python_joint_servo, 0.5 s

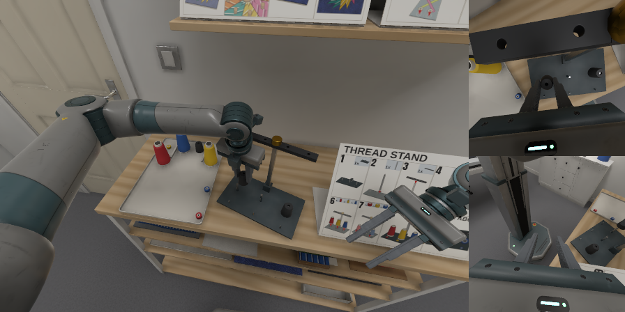R joints 96 80 -114 126 -47 65 -90, 332 -270 146, -35 69 -64, 89 45 0, 49. L joints 82 23 -88 114 72 -87 68, 553 20 111, 19 -7 -98, -39 -92 -1, 32. Torso joints 738. Base. Head 6 45. Camera 136 6 626, 70 7 -71, 10 -99 0
right.servo_j([1.671, 1.402, -1.997, 2.190, -0.828, 1.136, -1.575])
right.gripper.move(0.049)
left.servo_j([1.438, 0.406, -1.543, 1.997, 1.252, -1.526, 1.186])
left.gripper.move(0.032)
torso.move(0.738)
base.move(0.000, 0.000, 0.000)
head.move(0.104, 0.786)

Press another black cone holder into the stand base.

right.servo_j([1.672, 1.401, -1.997, 2.193, -0.828, 1.134, -1.571])
left.servo_j([1.451, 0.204, -1.524, 1.967, 1.265, -1.592, 1.342])
left.gripper.move(0.022)
